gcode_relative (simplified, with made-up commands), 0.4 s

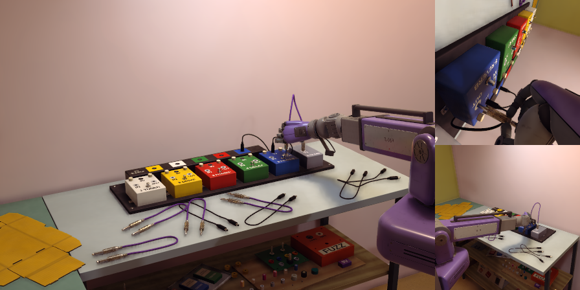R 735 -333 113, 75 -53 -40, 58 81 0, 0, tips 17 34 104, 19 59 104, 6 36 87, -9 31 78, -18 32 71. Base. Camera -338 1301 797, 61 -72 -34, -77 -64 -2

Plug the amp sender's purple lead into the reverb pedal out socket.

G91 G1 X0.4 Y0.1 Z0.4
M100 (thumb) 2.9 23.0 -16.6
M100 (index) 4.7 -19.9 -18.3
M100 (middle) 1.1 -2.1 -4.2
M100 (ring) 0.2 -0.3 -3.3
M100 (little) 1.8 -1.2 -4.8
